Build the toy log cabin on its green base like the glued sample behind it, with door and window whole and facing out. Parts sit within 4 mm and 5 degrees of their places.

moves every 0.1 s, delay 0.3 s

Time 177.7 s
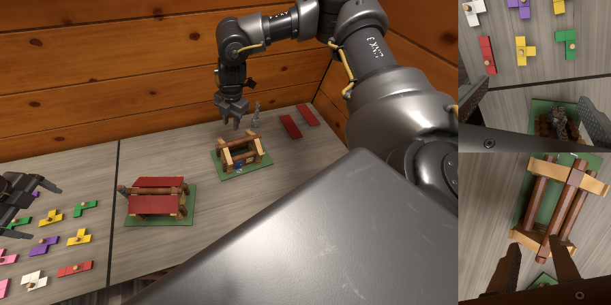C555 R502628368500600500579500438036e563537362 L375628288500600500509500600110e356536241

B500500586
B500500586
L501500500 B500500586
B499500585
B499500583
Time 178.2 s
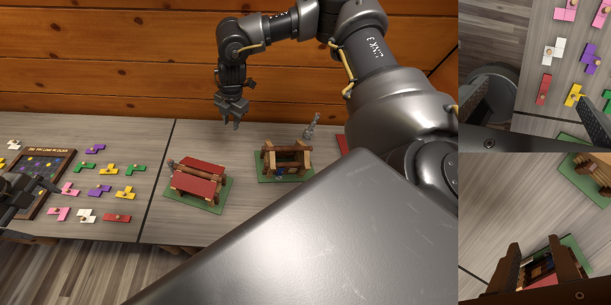C555 R502628368500600500579500438036e563537362 L375628288500600500508500600110e356536241

B500500581
B500500578
B500500577
B500500574
B500500572
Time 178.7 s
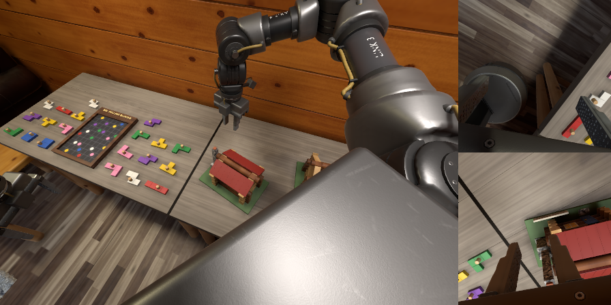C555 R502628369500600500579500438036e563537363 L376628288500600500508500600110e356536241

B500500568
L501499500 B500500565
B500500563
B500500559
B500500556
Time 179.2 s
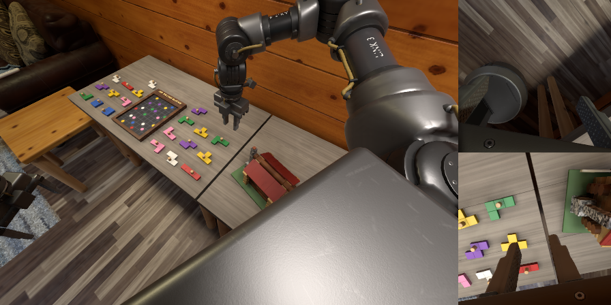C555 R502628368500600500579500438036e562537363 L376628288500600500508500600110e356536240

L500500500 B500500551
R501500500 B500500548
B500500544
L501500501500501500500 B500500540
B500500536
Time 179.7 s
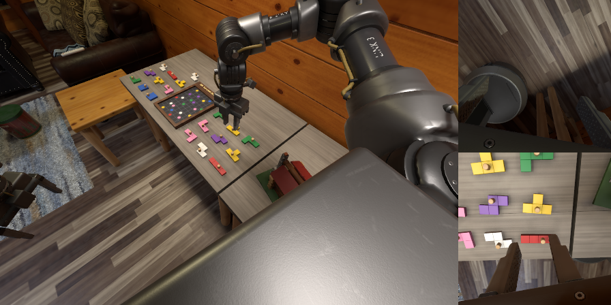C555 R502628368500600500579500438036e561537363 L376628289500600500508500600110e356536239

B500501531
R501500500 B500501527
B500501522
B500501517
R501500500 L501499501 B500501513
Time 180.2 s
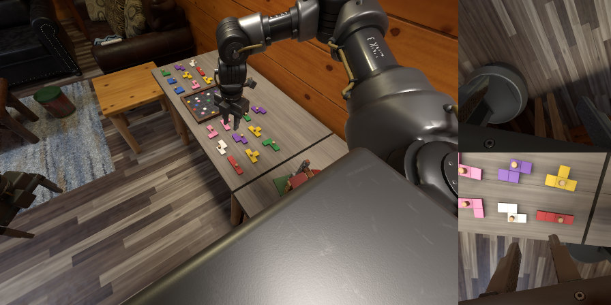C555 R502628369500600500579500438036e560537364 L376628289500600500509500600110e356536238

B500501508
hold
L500500500 B497501496
B491501487
B483501476
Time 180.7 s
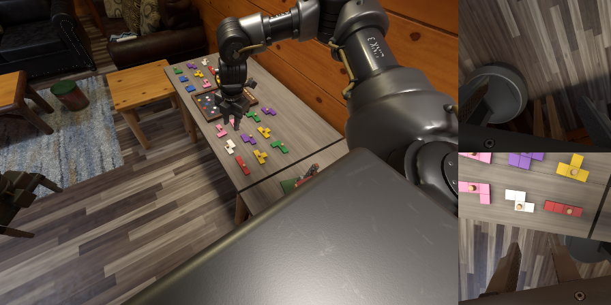C555 R502628369500600500579500438036e559537364 L376628289500600500509500600110e356536237

R504498498 L503498499 B477501468
B471501461
B465502452
B460502445
R501500499 L500500500 B455503437
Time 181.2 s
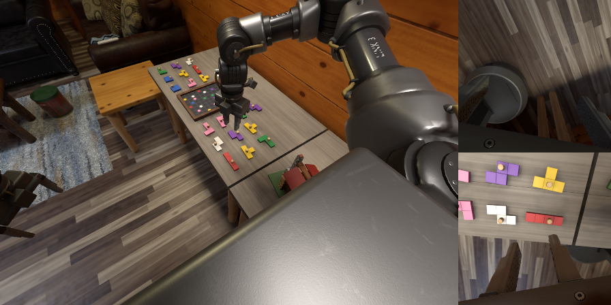C555 R503628368500600500579500438036e556537366 L376628289500600500509500600110e355536235

B453503432
B449504425
L502499499 B447504423
L501499499 B446504422
R499499499 B446504421
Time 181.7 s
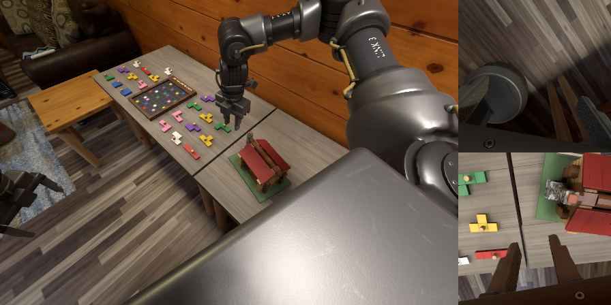C555 R503628368500600500579500438036e554537367 L376628289500600500509500600110e354536235

B448504423
B449504425
B451504430
B454503434
B458503440
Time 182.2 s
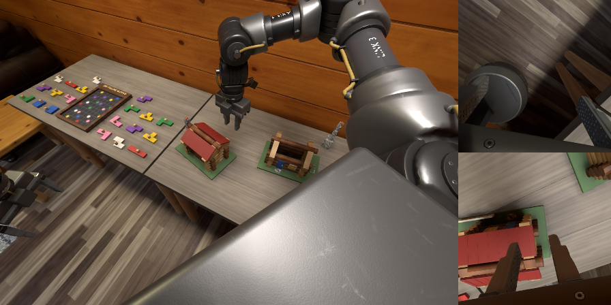C555 R503628369500600500579500438036e553537368 L376628289500600500509500600110e354536235

B463502447
R498500500 B469502456
L498501500 B475501466
B482501476
L497502500 B489501485
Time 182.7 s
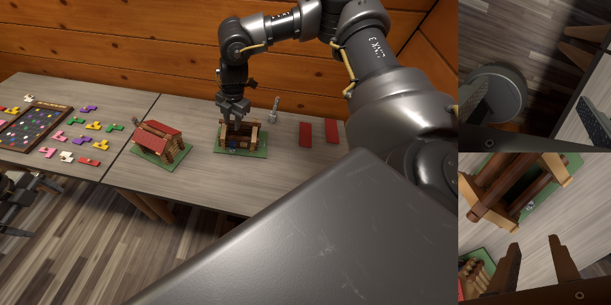C555 R503628369500600500579500438036e555537367 L376628290500600500509500600110e354536236

R497500500 L497501499 B495501494
hold
hold
hold
hold
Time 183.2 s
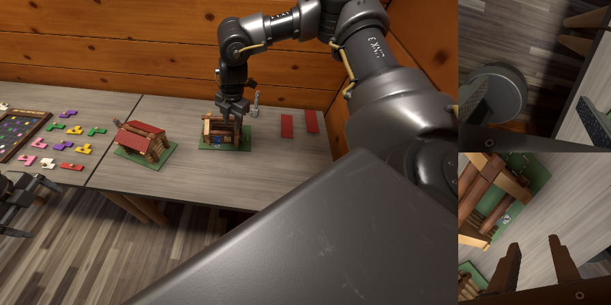C555 R502628368500600500579500438036e559537364 L375628289500600500509500600110e355536237

hold
hold
hold
hold
R506498504500498500537 B500500500
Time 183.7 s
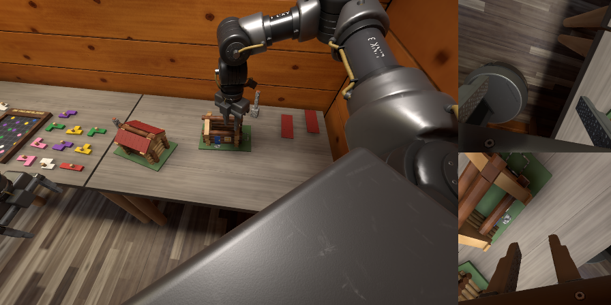C555 R502628368500600500579500438036e558537364 L376628289500600500509500600110e355536236

R515497510500496500500
R530503520500494500500
R542510528500492500500
R548516532500491500500
R549519534500491500500e533507494
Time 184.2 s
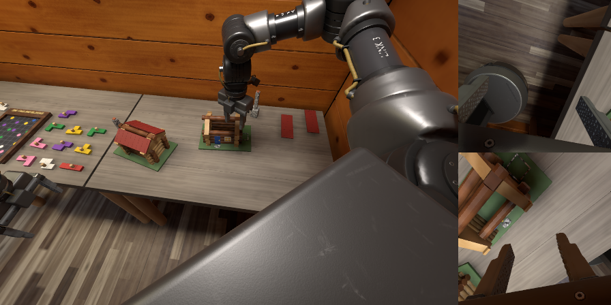C555 R507627371500600500581500441061e562536364 L376628289500600500509500600110e356536237

R549520534500492500500
R549520534501492500500
R549522533501491500500
R549523533501491500500
R549524534501491500500
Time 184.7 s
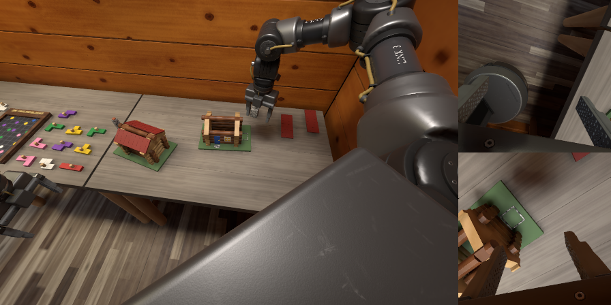C555 R532636389500600499589500455073e578541361 L376628289500600500509500600110e356536236

R548525533500491500500
R547527532500491499500e498525502
R543527530501491499500e492528503
R537527526501491500500
R528524521501492500500
